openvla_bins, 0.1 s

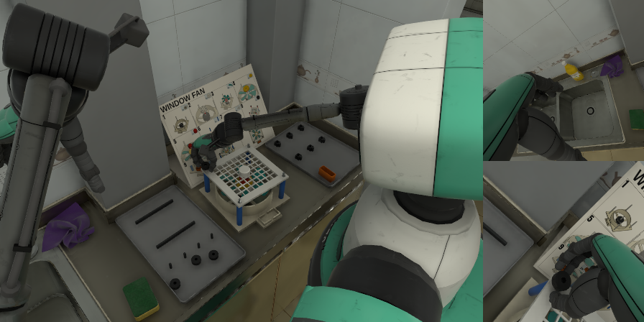R -115 14 1164, -1 73 68, -79 -43 45, 30, tips 14 24 124, 24 69 125, 6 69 125, -10 41 61, -21 39 56. L -230 9 474, 0 73 69, 87 34 -35, 96, tips 15 12 123, 21 -106 124, 4 -106 125, -13 -107 122, -28 -104 102. Base. Camera 1719, 1 -73 -69

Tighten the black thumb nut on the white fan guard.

128 128 128 128 109 110 79 128 128 128 128 128 128 128 128 128 128 128 128 128 128 129 128 128 128 128 128 128 255 128 128 128 128 128 128 128 128 128 128 128 128 128 128 128 128 128 128
